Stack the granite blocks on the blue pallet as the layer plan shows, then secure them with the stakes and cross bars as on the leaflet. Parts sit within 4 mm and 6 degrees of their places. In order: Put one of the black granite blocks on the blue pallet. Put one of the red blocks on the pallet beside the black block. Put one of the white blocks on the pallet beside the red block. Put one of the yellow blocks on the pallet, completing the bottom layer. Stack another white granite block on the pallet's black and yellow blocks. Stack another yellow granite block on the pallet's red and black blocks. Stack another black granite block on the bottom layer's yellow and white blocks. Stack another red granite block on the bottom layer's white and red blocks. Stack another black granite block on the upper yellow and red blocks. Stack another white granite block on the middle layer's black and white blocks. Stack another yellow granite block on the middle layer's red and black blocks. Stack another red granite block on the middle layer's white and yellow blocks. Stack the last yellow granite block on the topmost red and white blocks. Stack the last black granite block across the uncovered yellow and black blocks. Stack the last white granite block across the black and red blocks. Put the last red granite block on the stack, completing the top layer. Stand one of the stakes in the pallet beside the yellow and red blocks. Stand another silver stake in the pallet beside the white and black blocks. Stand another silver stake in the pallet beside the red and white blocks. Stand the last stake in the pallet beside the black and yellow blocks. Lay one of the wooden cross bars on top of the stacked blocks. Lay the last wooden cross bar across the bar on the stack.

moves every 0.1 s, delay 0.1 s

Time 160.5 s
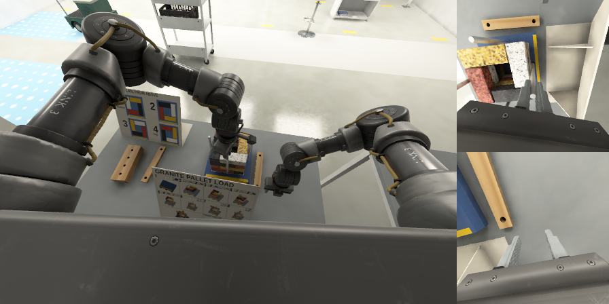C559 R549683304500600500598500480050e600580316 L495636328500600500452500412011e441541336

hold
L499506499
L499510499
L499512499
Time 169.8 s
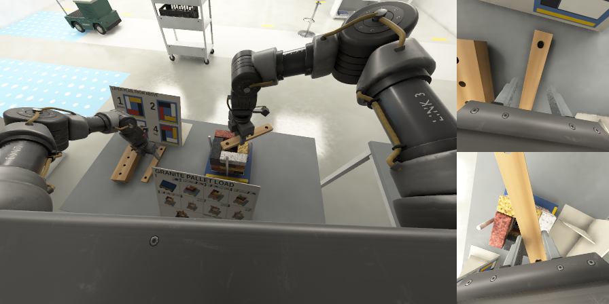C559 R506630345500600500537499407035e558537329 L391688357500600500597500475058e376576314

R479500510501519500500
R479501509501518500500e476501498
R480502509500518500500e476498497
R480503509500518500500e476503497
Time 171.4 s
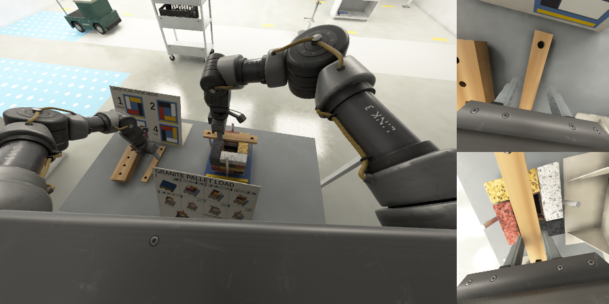C559 R489637353500600500484500401035e540544328 L391688357500600500597500475058e376576314

R500515500
R500518500
R500520500
R500518500
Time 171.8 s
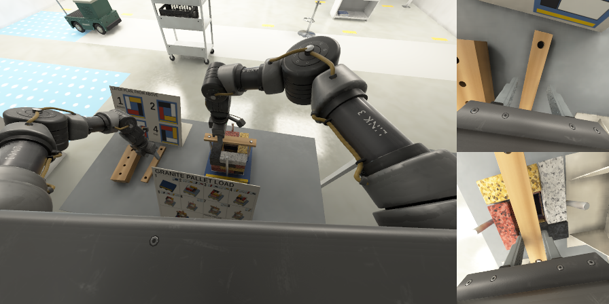C559 R489644353500600500484500401035e539550328 L391688357500600500597500475058e376576314

R500514499
R501509499
R501505499
hold
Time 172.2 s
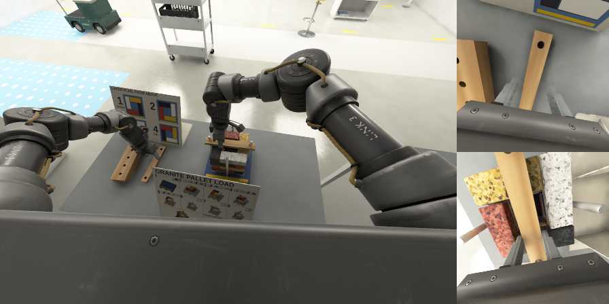C559 R489650353500600500484500401035e538553327 L391688357500600500597500475058e376576314

R500500500
hold
hold
L500507501499499501500
L500515501
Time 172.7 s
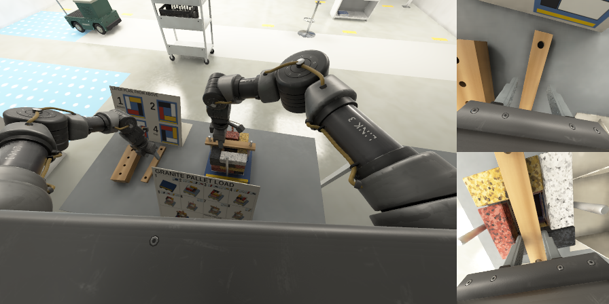C559 R489650353500600500484500401035e538553327 L391689357500600500597500476058e377577315

L501520500
L500520500
L500517500
L500511500
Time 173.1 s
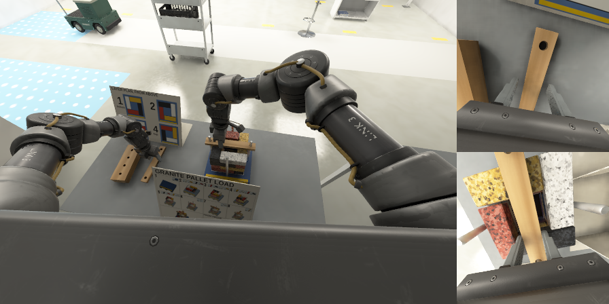C559 R489650353500600500484500401035e538553327 L391697357500600499597500476058e382583315

L501505500
hold
L500500500
R500500500500500500515 L500500500500500500460
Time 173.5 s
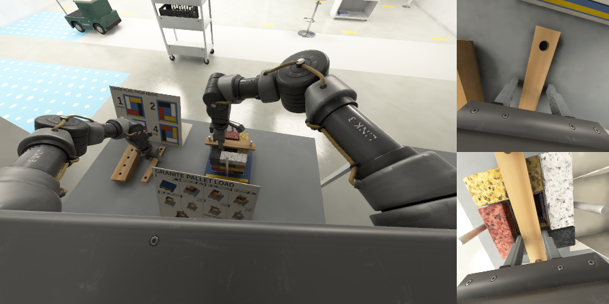C559 R489650353500600500484500401035e538553327 L391699357500600500597500476058e383585315

L500500500500500500460
L500500500500500500460
L500500500500500500461
hold
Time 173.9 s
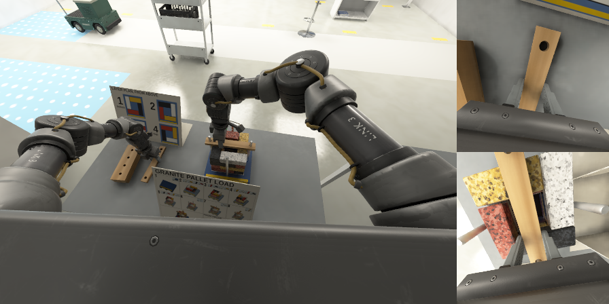C559 R489650353500600500484500401035e538553327 L391699357500600499597500476035e383585315

hold
hold
hold
R500499500 L500498500
R501494499 L503493500
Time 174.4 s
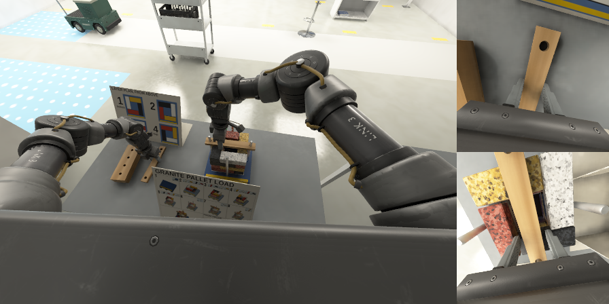C559 R489650353500600500484500401050e538553327 L391699357500600499597500476035e383585315

R504488497 L507485500
R513481492 L517474500500499500500
R523477485e532479507 L526465499
R532475480e541477506 L535460500500499500500e496473507
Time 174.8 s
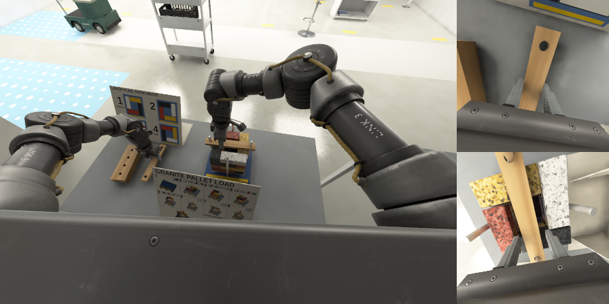C559 R493644351500600500484500401050e546547329 L396691357500600500597500477035e380578316

R539476476500500500500e545479504 L540459500
R541477474e549481502 L543460500
R541480474e546484499 L543463499499499500500
R542487473e546488497 L544463500
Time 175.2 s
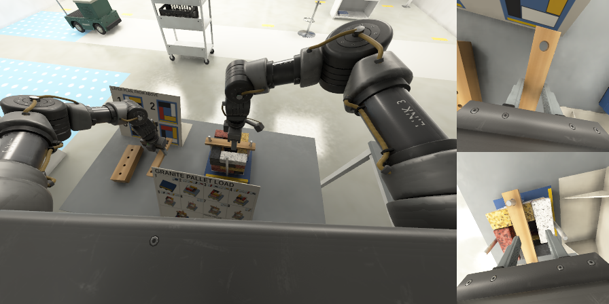C559 R508634341499600501484501401050e565539330 L412674357499600500597501477035e381568320

R544496472 L543464500500499500500
R545503471 L544463500500499500500
R545508471 L544463500
R545511471 L545462500499499500500
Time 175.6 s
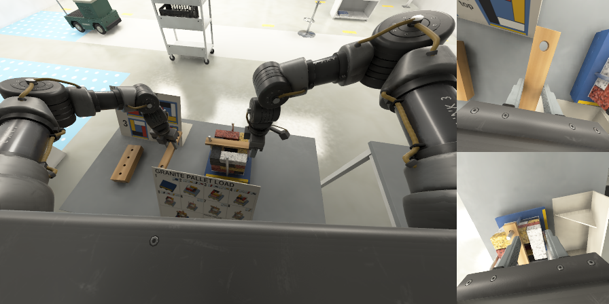C559 R526632329500600501484501401050e584539327 L431659357500600500598500479035e389561326

R543511472 L543463500e529474516
R540510474 L543463500500499500500e532467516
R535508476 L544463500500499500500
R526506482e522502490 L544464499e538461512
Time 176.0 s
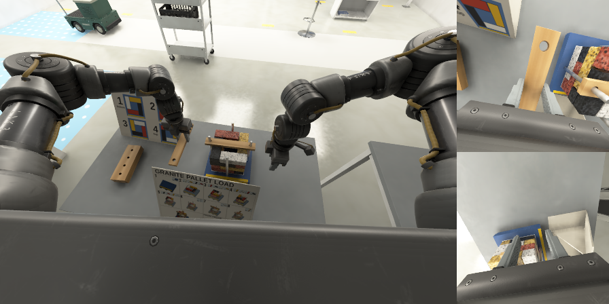C559 R544637317500600501484500401050e600542321 L449643357499600500598501481035e401549332

R516504489 L544466500500499500500e540458509
R507502496 L546476500500499500500
L551487500499498499500
L555495501e551494505
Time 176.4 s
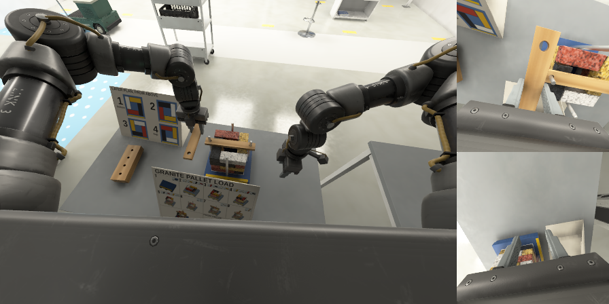C559 R549638314500600500484500401050e604543320 L468631357499600500598501482035e419538336

L556500501500499500500e556492502
L554503500501499500500
L548506499
L536505499
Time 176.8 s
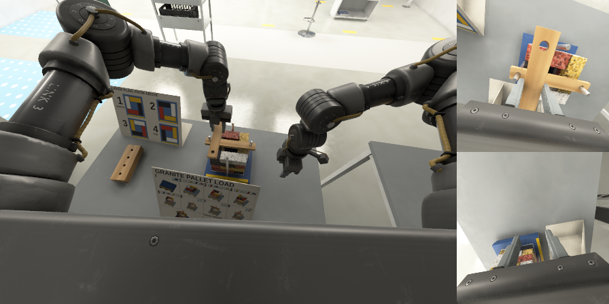C559 R549638314500600500484500401050e603543320 L491631357500600500599500484035e442538335

L522503500500499500500
L509502500
hold
hold
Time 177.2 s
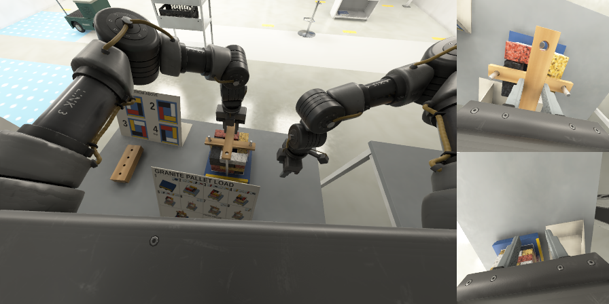C559 R549638314500600500484500401050e603543320 L500633356499600500599501485035e448539335

R500500499 L500499500
hold
hold
L500505500
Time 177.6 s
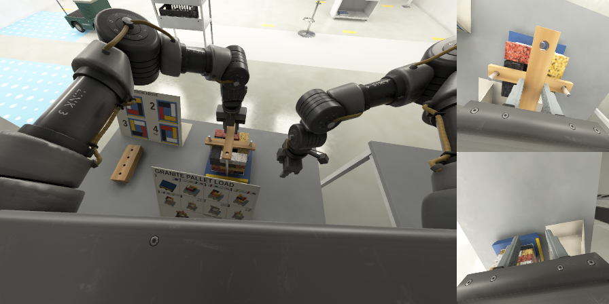C559 R549638313500600500484500401050e603543320 L500633357499600500599500485035e448539335

L499510500500501499500
L499512499
L500510499
L500510500
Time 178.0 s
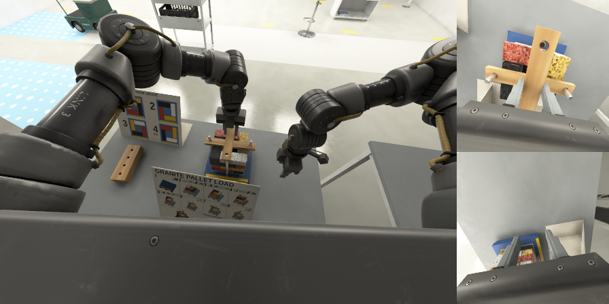C559 R549638313500600500484500401050e604543320 L500637356500600500599500484035e448542335

L500511500
L500513500
L500513500
L500512500
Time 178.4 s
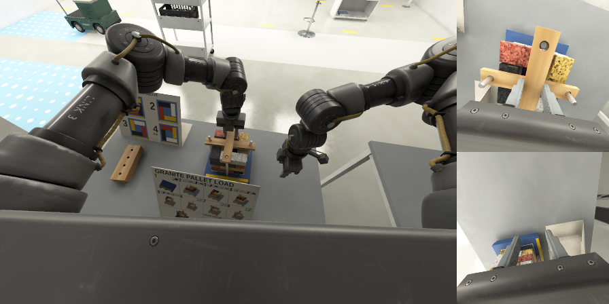C559 R549638313500600500484500401050e603543320 L500642357500600500599500484035e449546335

L500509499
L500506499
L500504500
hold
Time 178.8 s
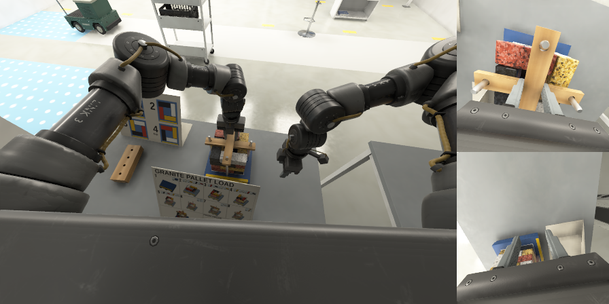C559 R549638313500600500484500401050e604543320 L500646356500600500599500484035e450549335

hold
hold
L499500500500500500515
hold
hold
